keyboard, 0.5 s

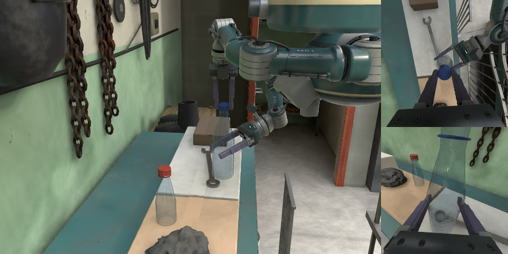R 83 455 1037, -88 37 -31, -33 1 95, 67. L 99 307 1044, 3 99 12, 99 -1 -17, 32. Camera 665, 0 34 94, 100 1 0

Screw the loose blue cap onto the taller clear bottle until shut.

R> a1 s1 x6 L> f4 s1 k6 j1 x10
